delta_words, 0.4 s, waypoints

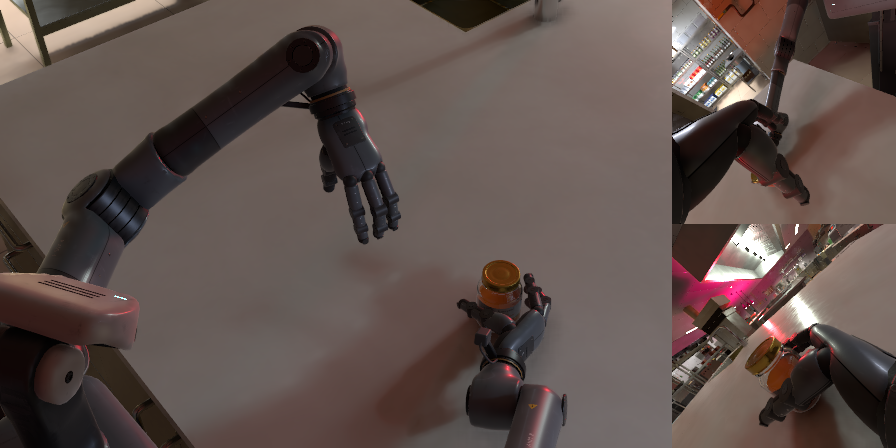R 199 1099 1002, -33 17 93, 94 1 33, 96, tips 17 -10 123, 29 104 124, 6 104 125, -18 104 121. L -28 880 981, 0 100 0, -49 0 87, 96, tips 17 13 122, 29 -106 123, 6 -107 125, -18 -107 121. Camera 1153, -4 68 73, 100 5 0

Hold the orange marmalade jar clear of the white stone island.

R right 0 tipaway 0 close 23t500515501i499487500m500487500r501487500 L right 0 tipaway 0
